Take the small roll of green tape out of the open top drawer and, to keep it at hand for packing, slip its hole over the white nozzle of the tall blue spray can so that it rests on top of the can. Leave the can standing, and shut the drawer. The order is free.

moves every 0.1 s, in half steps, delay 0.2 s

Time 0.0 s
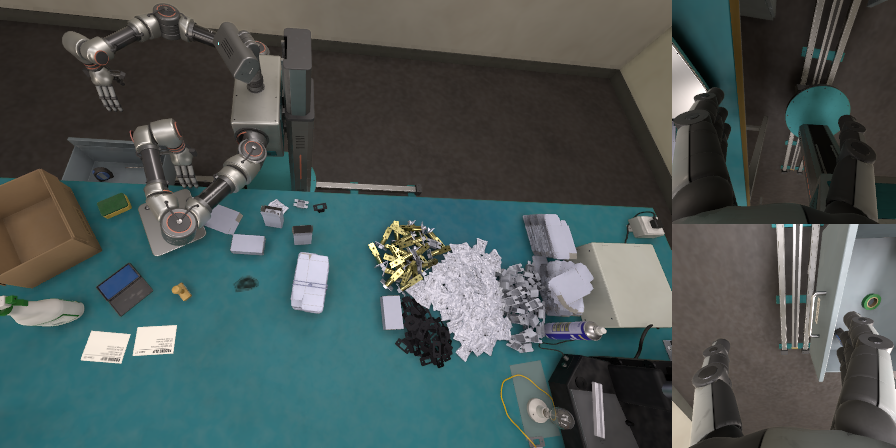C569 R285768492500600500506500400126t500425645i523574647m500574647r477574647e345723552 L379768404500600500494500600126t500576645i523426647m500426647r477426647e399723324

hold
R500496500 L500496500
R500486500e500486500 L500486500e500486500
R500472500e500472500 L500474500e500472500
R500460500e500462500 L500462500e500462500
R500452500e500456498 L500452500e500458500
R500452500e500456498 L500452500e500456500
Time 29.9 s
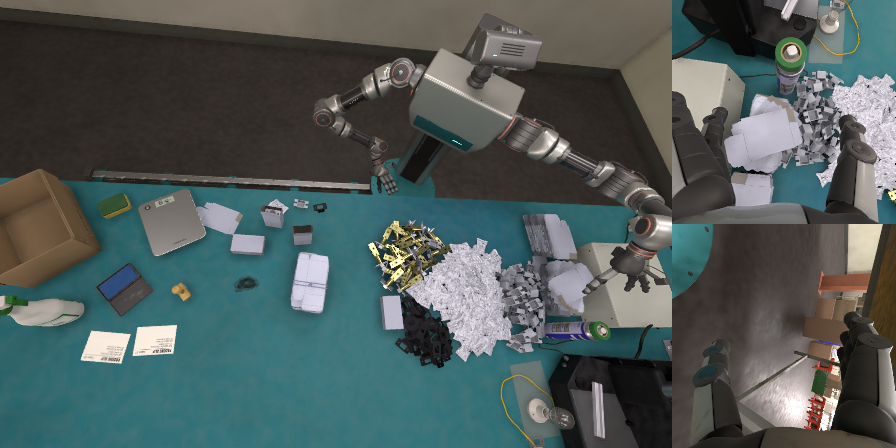C569 R605840430538550422522413455126t500425645i523574647m500574647r477574647e513761483 L742708281504582443400500493126t500576645i523397629m500426647r477397629e779701374

hold
hold
hold
hold
hold
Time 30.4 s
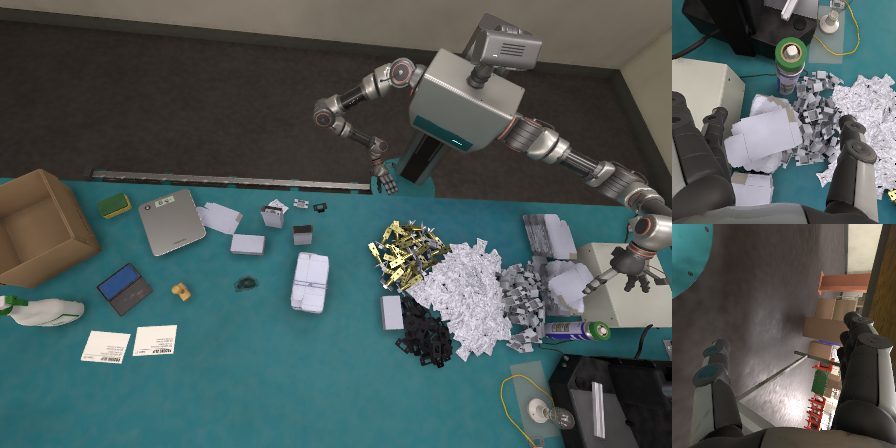C569 R605840430538550422522413455126t500425645i523574647m500574647r477574647e513761483 L742708281504582443400500493126t500576645i523397629m500426647r477397629e779701374

done
